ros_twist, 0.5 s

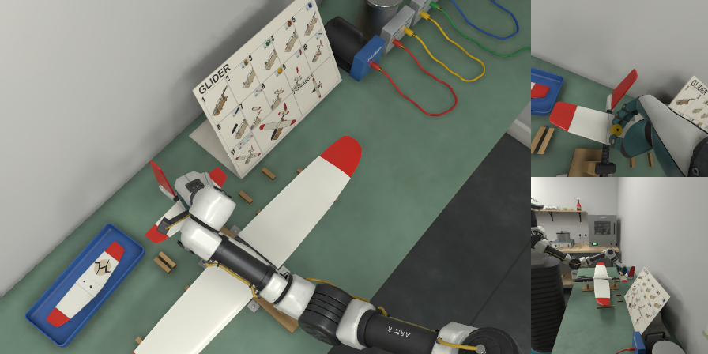R 669 -281 135, 0 0 -100, 85 -53 0, 18, tips 16 30 124, 24 62 125, 7 63 126, -10 42 56, -22 42 51. Base. Camera 293 131 1441, 18 -39 -90, -87 -48 3

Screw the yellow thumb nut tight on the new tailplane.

twist: {linear: {x: -0.010, y: 0.002, z: 0.037}, angular: {x: -0.08, y: -0.19, z: 0.33}}
gripper: {position: 0.031}
thumb: {thumb_x: -0.001, thumb_y: -0.010, thumb_z: 0.000}
index: {index_x: 0.001, index_y: 0.014, index_z: -0.001}
middle: {middle_x: 0.000, middle_y: 0.013, middle_z: -0.001}
ring: {ring_x: 0.001, ring_y: -0.005, ring_z: 0.012}
little: {little_x: 0.001, little_y: -0.007, little_z: 0.014}
cmd_vel: {linear: {x: 0.000, y: 0.000}, angular: {z: 0.000}}
